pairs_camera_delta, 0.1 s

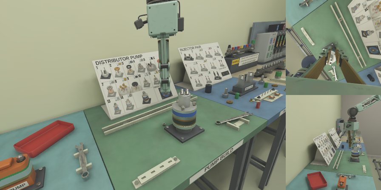R 80 -37 493, 10 93 37, 14 -38 91, 19. Base. Camera 344, -9 -92 -37

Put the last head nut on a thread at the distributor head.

position x=-8 y=+33 z=+31 rotation rx=+1.9 ry=+12.8 rz=+5.4 | base forward=+0 left=+0 turn_left=+0.0
